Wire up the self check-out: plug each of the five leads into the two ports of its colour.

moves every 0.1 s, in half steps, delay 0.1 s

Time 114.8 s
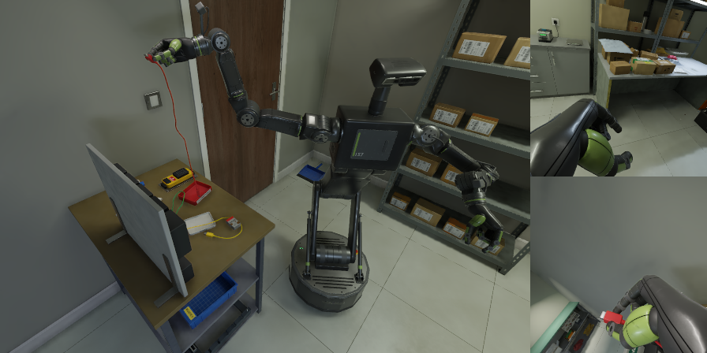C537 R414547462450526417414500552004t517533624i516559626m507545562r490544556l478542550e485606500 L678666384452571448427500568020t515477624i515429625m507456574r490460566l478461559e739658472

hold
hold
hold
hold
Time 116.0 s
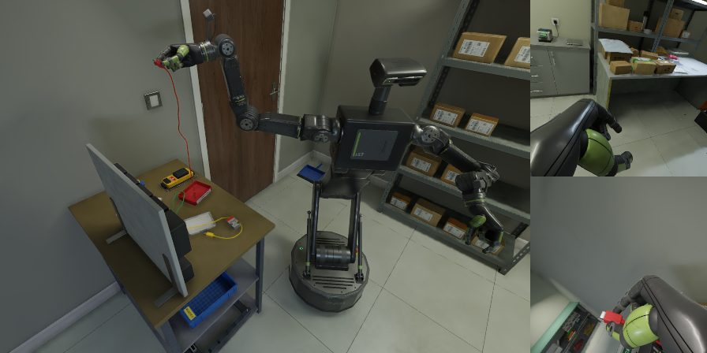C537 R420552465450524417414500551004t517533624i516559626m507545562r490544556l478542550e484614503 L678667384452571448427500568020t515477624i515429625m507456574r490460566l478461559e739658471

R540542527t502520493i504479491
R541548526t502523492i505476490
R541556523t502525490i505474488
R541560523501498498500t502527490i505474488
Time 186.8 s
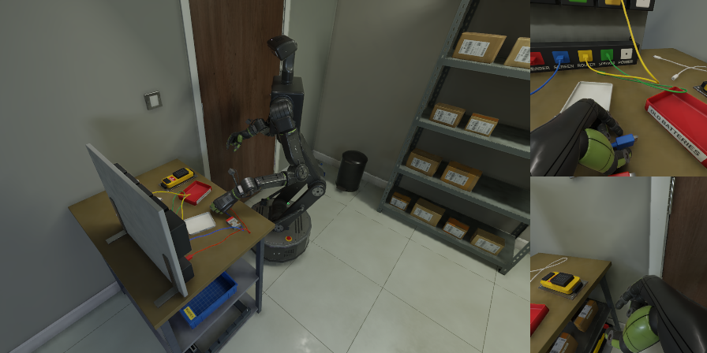C537 R455696579459571443419500559019t515523624i515571625m506543574r490541566l479539559e515701656 L442722485453578542567501574010t516471625i515436626m507457574r490460566l479461559e547694520

Lt499495500i501507500
Lt499494500i501507500
Lt498498499i500504499
Lt500489496i502511496m500500499r500500499l500499499
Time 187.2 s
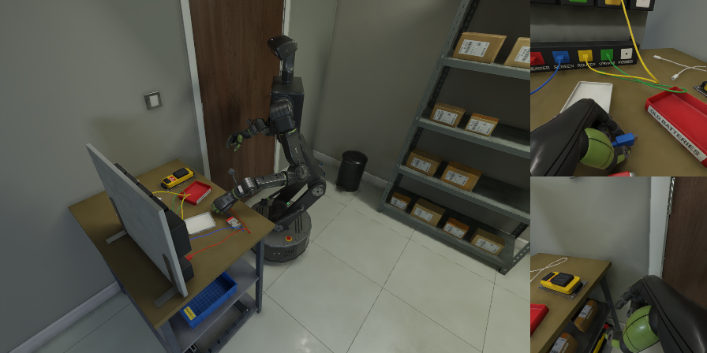C537 R455696579459571443419500559019t515523624i515571625m506543574r490541566l479539559e515701656 L442722485453578542567501574003t516467625i516441626m507457574r490460566l479461559e547694520

Lt500480492i503519491m500500497r500500497l500500498
Lt502472489i505525488l501500497
Lm500500497r500500497l501500497
Lm500500497r500500497
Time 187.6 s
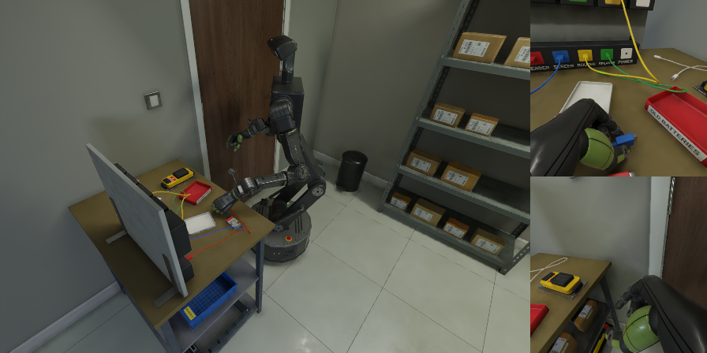C537 R455696579459571443419500559019t515523624i515571625m506543574r490541566l479539559e515701656 L442723485453578542567501574001t517466624i516444625m507457572r490460563l479461557e547694520

Lt501474489m500500497r500500497l500500498
Lm500500497r500500497l500500498
hold
Lm500500497r500499497l500499498
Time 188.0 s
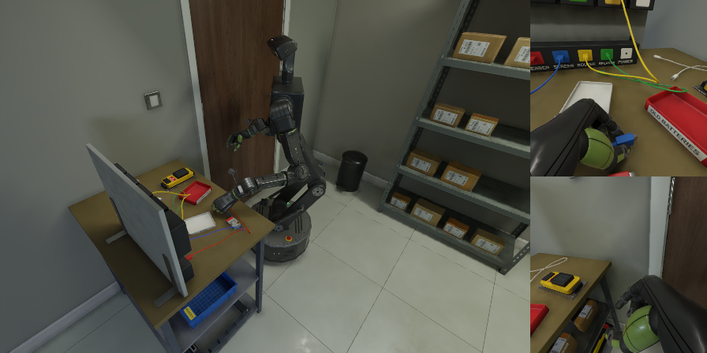C537 R455696579459571443419500559019t515523624i515571625m506543574r490541566l479539559e515701656 L442723485453578542567501574000t517465624i516444625m507457568r490460559l479461554e547694520

hold
Lm500500497l500499498
hold
Lm500499498r499499499l500499499
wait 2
L499490502m500499499r500498499l500499500
L499478502
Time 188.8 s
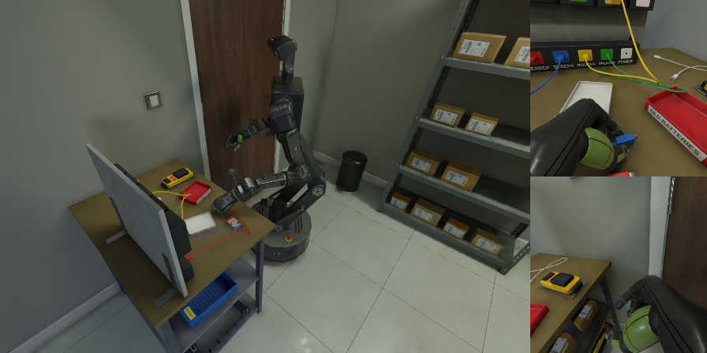C537 R455696579459571443419500559019t515523624i515571625m506543574r490541566l479539559e515701656 L442723485453578542567501574001t517465624i516444625m507455564r490458556l478459551e547694520

L499464502502498501500t501478491i504521490
L502452504503498503500t500485495i502514495m500500499l500500499
L506436505503496505500t500488496i502511496
L510420503506494508500i502512496
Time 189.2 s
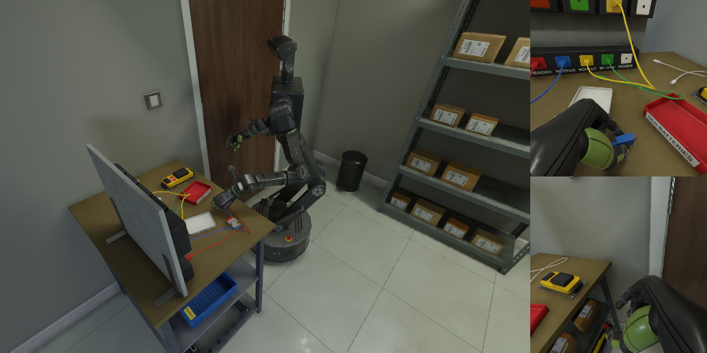C537 R455696579459571443419500559019t515523624i515571625m506543574r490541566l479539559e515701656 L442716486452577543567500574002t516465624i516443626m507455563r490457556l478458551e547694519

L512406504508494509500
L511400506508494509500
L511406506508494509500
L509416505508494509500l501500501
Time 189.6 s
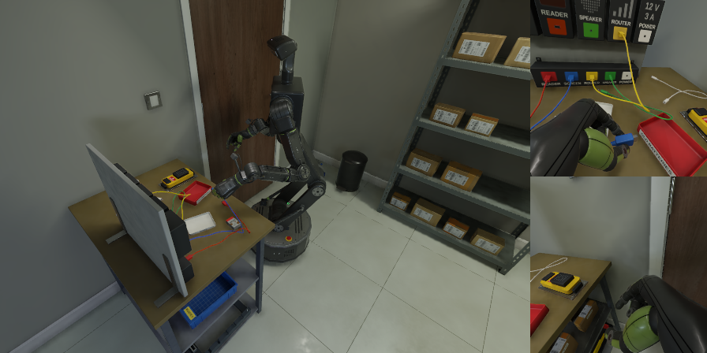C537 R455696579459571443419500559019t515523624i515571625m506543574r490541566l479539559e515701656 L444700486447572544564500577002t515465624i516443626m507455562r490456556l478458550e549693517

L505438504505496507500
L502462504503498503500
L502482501502498501500t501488496
hold
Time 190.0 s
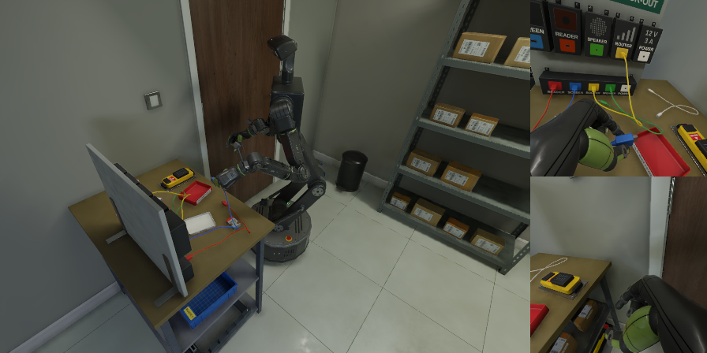C537 R455696579459571443419500559019t515523624i515571625m506543574r490541566l479539559e515701656 L446684487441567545561500580002t515465624i516443626m507455562r490456556l478458551e548692514

L500498503
hold
hold
B500504508
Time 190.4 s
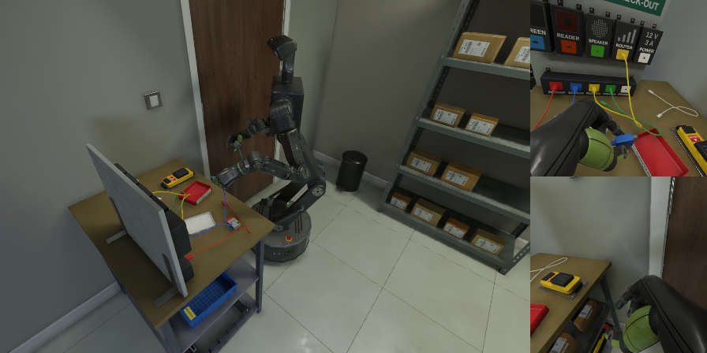C537 R455696579459571443419500559019t515523624i515571625m506543574r490541566l479539559e515701656 L446683487441567545560500580002t515465624i516443626m507455562r490456556l478458551e548692514

B499513525
Lt502488496 B499523543
B499529554
B499530555
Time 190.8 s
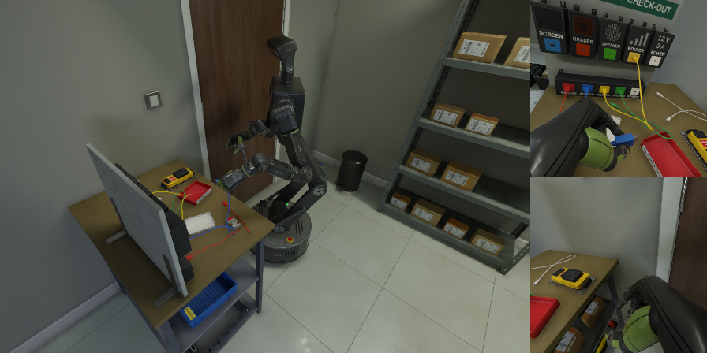C537 R455696573461571441416500555019t515523624i515571625m506543574r490541566l479539559e511701649 L451683481439567542556500583002t515465624i516443626m507455562r490456556l478458551e553692510

B499526547
B499517531
hold
hold
